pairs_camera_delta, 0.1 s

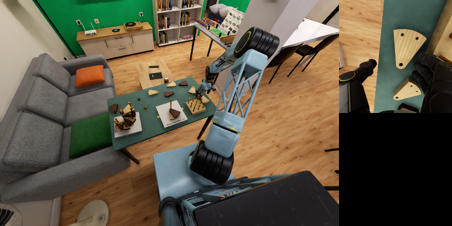R 346 -188 1150, 1 56 83, -86 42 -28, 102, tips 0 -64 176, 30 61 178, 0 61 178, -30 61 178. Base. Camera 1639, 0 -56 -83

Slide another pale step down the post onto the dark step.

position x=+4 y=+1 z=+2 rotation rx=+0.2 ry=+0.0 rz=+0.0 grip=+1 thumb thumb_x=+0 thumb_y=+0 thumb_z=+0 index index_x=+0 index_y=+0 index_z=+0 middle middle_x=+0 middle_y=+0 middle_z=+0 ring ring_x=+0 ring_y=+0 ring_z=+0 | base forward=+0 left=+0 turn_left=+0.0
